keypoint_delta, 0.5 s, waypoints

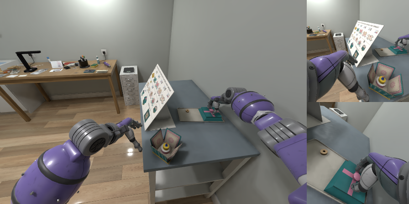R 395 493 570, 1 100 0, 2 0 100, 42, tips 15 18 124, 23 75 125, 7 75 125, -10 40 66. L -59 396 291, 53 85 6, 12 0 -99, 96, tips 15 12 123, 21 -105 124, 4 -106 126, -13 -107 122. Base. Camera 542, 0 60 80, 100 0 0

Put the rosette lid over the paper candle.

R501500500500500514498500488t500506500i500492500m500492500r501500500 L500500500499502500500501500t500500500i500500500m500500500r500501500 B500500500
